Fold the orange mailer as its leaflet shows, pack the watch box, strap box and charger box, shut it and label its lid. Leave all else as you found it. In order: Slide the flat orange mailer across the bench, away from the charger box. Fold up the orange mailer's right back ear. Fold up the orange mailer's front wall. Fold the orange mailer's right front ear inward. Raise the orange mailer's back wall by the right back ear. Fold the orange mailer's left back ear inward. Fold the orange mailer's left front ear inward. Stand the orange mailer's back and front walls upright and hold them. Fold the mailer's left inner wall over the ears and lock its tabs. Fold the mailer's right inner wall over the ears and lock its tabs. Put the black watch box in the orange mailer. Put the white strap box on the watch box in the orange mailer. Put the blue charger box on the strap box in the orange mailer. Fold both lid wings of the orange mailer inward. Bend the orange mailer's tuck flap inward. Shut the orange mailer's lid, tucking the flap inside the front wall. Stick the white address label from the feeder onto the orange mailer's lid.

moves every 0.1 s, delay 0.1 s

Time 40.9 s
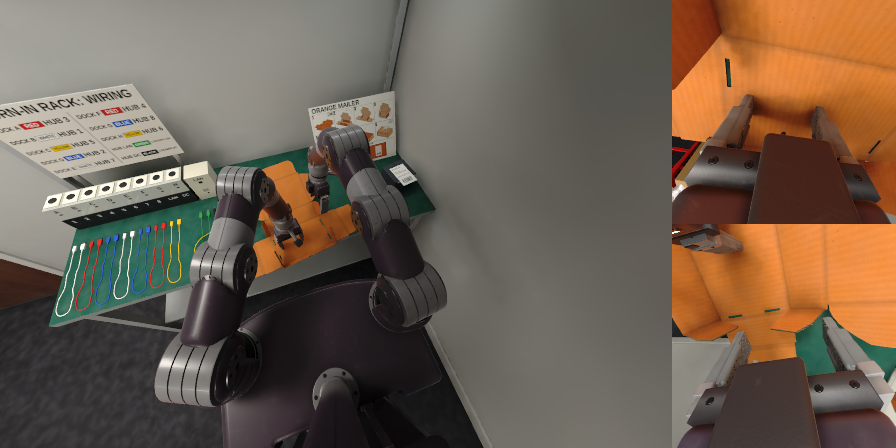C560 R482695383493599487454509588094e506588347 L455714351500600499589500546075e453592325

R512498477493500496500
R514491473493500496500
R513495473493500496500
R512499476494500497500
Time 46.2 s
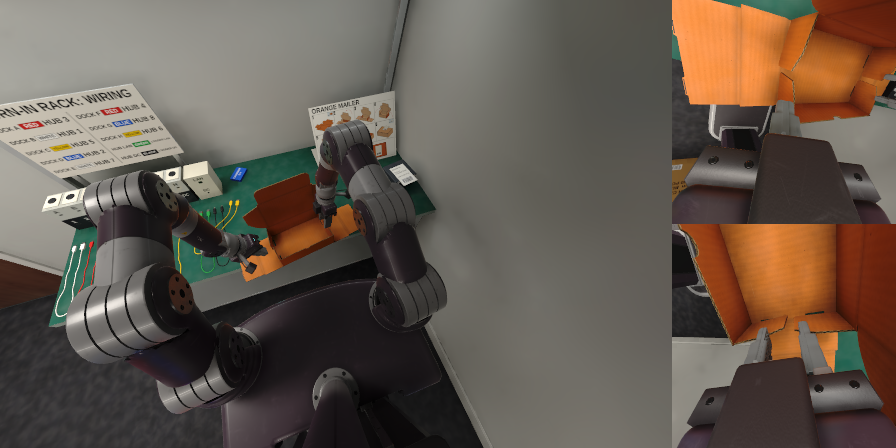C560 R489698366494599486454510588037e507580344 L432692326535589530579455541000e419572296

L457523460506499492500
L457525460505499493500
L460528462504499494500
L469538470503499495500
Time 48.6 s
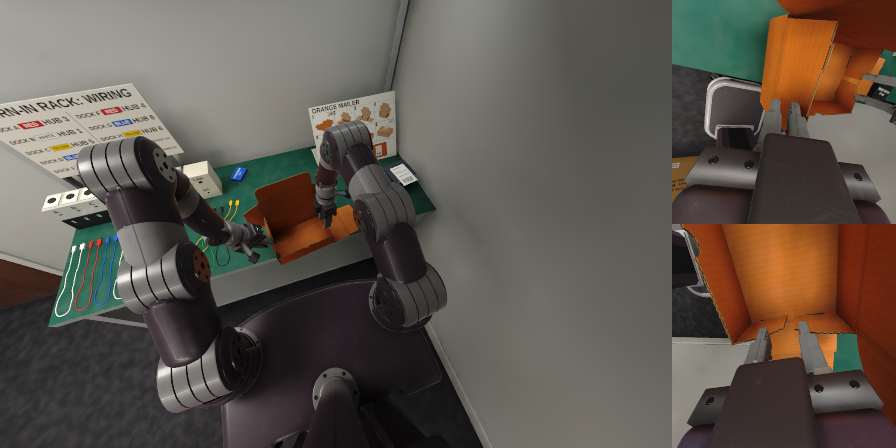C560 R490698366494599486454510588037e507580343 L443683337527593525583464543030e431561309

L510511509491501513500
L505507507495500508500
hold
hold
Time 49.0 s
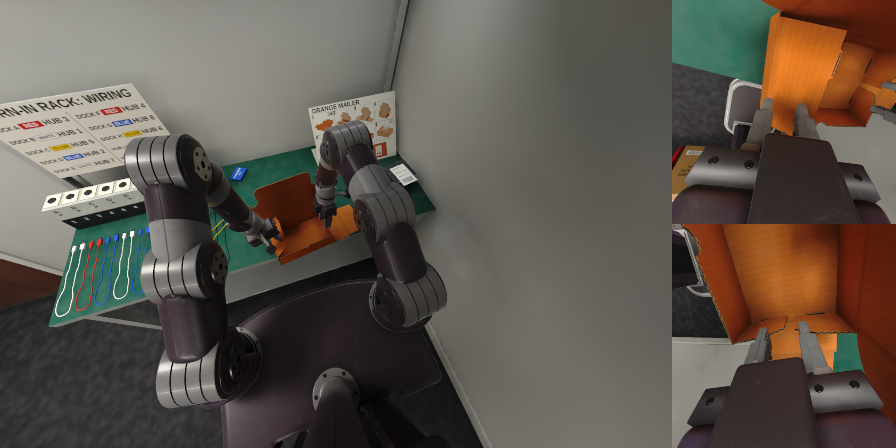C560 R489698366494599486454509588037e507580343 L446686339516597516587479545029e439563312

hold
hold
hold
hold
hold
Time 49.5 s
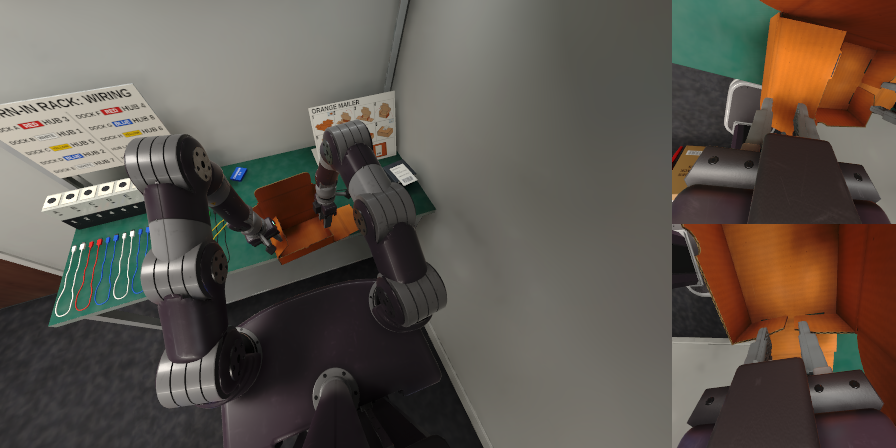C560 R489698366494599486454509588037e507580344 L445686339516597516586478545030e439563312

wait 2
L500500500500500500520
L499505501498500503500
L498513503493500508500e512512509
L498519505492500510517e514518512
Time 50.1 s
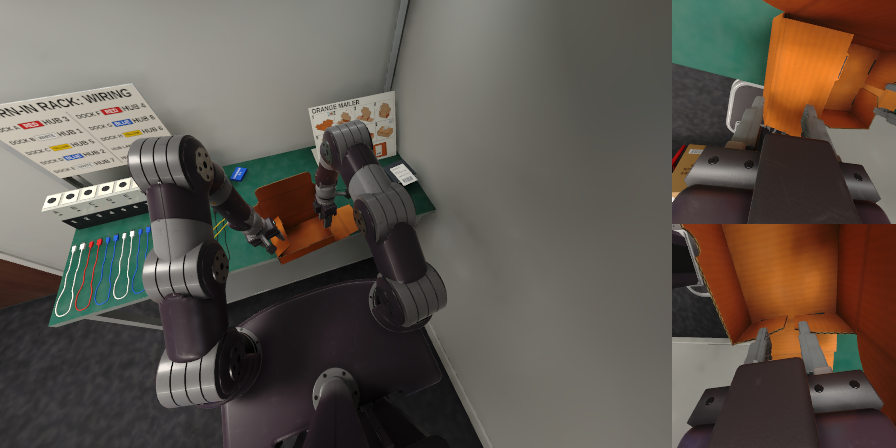C560 R490698366494599486454509588037e507580344 L445688339512599512587484546050e440565313

L495524506492500511500e512523514
L493525506493500509503
L492525505494500506500
L494523503496499503490
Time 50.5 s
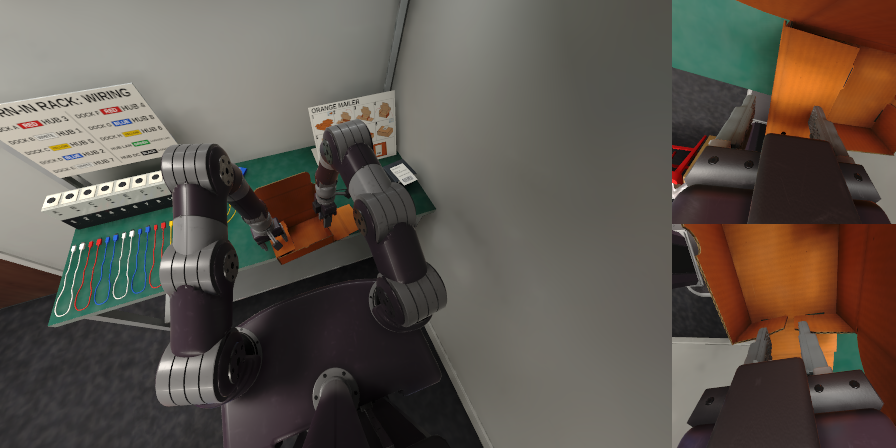C560 R489697366494599486454509588037e507579343 L443698342502600501589498546070e443574319

L498521501
L500520500500500501477
L499519499
L498515497
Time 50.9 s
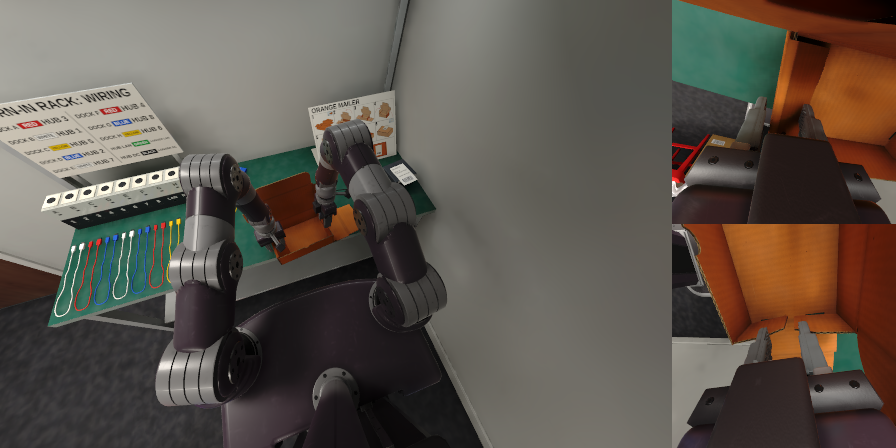C560 R489698366494599486454510588037e507579343 L442706342501600500589500546044e443582322

L497511497
L496506497
L496503497
L497501497500500500460
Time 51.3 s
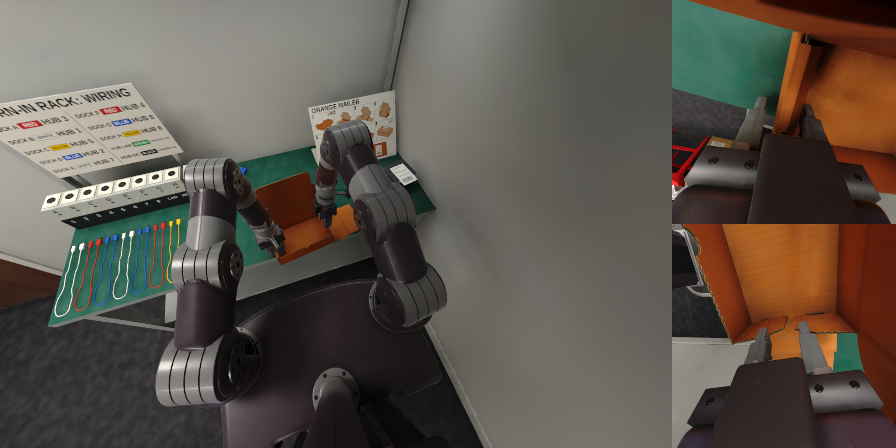C560 R489698366494599486454510588037e507579343 L441709341500600500589500546044e442585323

L498500498500500500460
L498499498499500500468
L499500498499499501500
hold
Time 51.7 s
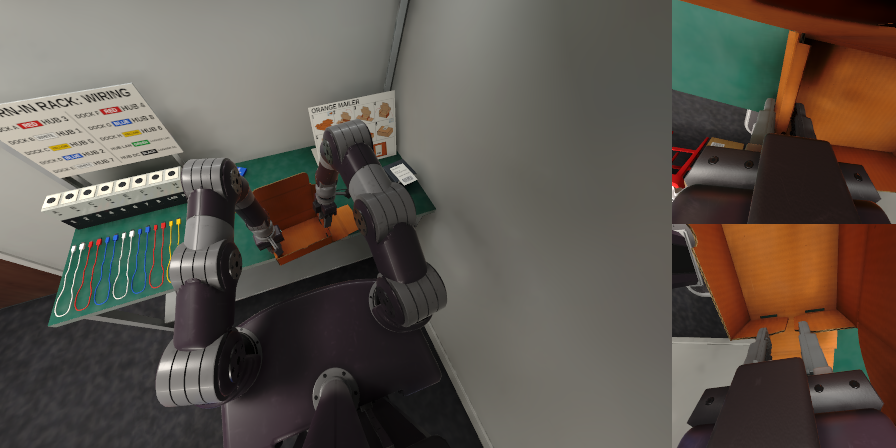C560 R490697366494599486454509588037e507579343 L440709341501600500589499546020e441584323

hold
hold
hold
hold
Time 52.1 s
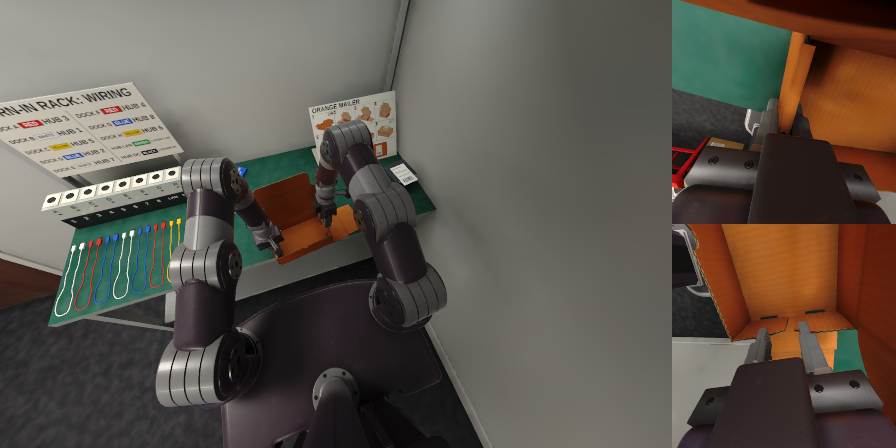C560 R490698366494599486454509588037e507580343 L440709341501600501589499546017e442584323

hold
L502500500
L501499500
hold
